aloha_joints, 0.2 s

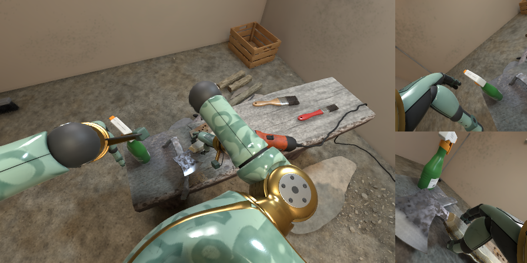R joints 98 4 -25 126 -33 85 26, 343 -229 45, 19 23 -96, 98 3 20, 42, tips 13 13 105, 18 66 105, 3 68 105. L joints 146 9 59 113 99 58 -84, 375 6 285, 0 0 -100, -100 0 0, 81, tips 13 10 103, 18 -89 104, 3 -90 105. Torso joints 374. Camera 109 -44 650, 41 -32 -85, -61 -79 0
[2.557, 0.159, 1.036, 1.971, 1.726, 1.013, -1.465, 1.00, 0.013, 0.010, 0.103, 0.018, -0.089, 0.104, 0.003, -0.090, 0.105, 1.715, 0.074, -0.441, 2.193, -0.575, 1.477, 0.451, 0.52, 0.013, 0.013, 0.105, 0.018, 0.066, 0.105, 0.003, 0.068, 0.105, 0.374]

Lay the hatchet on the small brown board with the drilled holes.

[2.557, 0.159, 1.036, 1.971, 1.726, 1.013, -1.466, 1.00, 0.013, 0.010, 0.103, 0.018, -0.089, 0.104, 0.003, -0.090, 0.105, 1.714, 0.074, -0.440, 2.192, -0.572, 1.476, 0.450, 0.64, 0.012, 0.007, 0.105, 0.018, 0.072, 0.106, 0.003, 0.071, 0.106, 0.374]
